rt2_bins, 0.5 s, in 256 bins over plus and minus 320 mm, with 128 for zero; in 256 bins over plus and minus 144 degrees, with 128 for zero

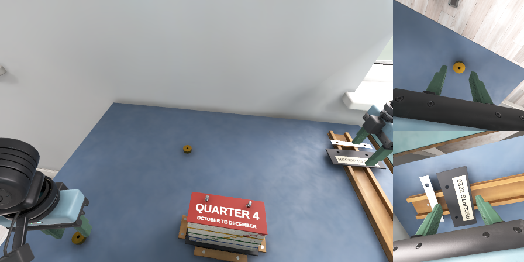R 571 -475 813, 0 1 -100, -99 13 0, 67. L 363 256 807, 0 0 -100, -8 100 0, 45. Base. Head 0 44. Camera 223 0 1228, 72 0 -69, 0 -100 0

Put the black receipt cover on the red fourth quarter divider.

0 128 128 124 128 128 128 100 128 128 128 128 128 128 151 128 128 128 128 128
